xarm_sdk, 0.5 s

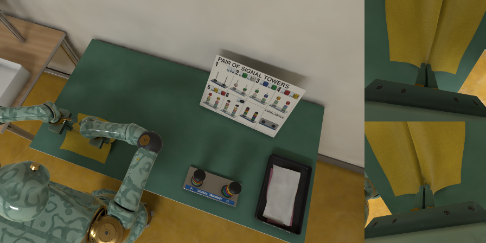R 414 12 864, 1 -1 -100, 100 -1 1, 2. L 417 217 863, -1 -1 -100, -100 1 0, 2. Base. Camera 220 -450 2005, 33 11 -94, 31 -95 0
right.set_servo_cartesian([413.9, 11.7, 863.6, 179.3, 0.4, 89.5])
right.set_gripper_position(17)
left.set_servo_cartesian([417.4, 216.6, 863.4, 179.7, -0.6, -90.7])
left.set_gripper_position(18)
base.move(0.0, 0.0, 0.0)

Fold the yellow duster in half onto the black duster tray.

right.set_servo_cartesian([415.3, 12.4, 911.0, 179.1, 0.9, 88.9])
right.set_gripper_position(34)
left.set_servo_cartesian([419.3, 217.6, 909.5, 179.5, -0.1, -91.2])
left.set_gripper_position(22)
base.move(0.0, 0.1, 0.0)
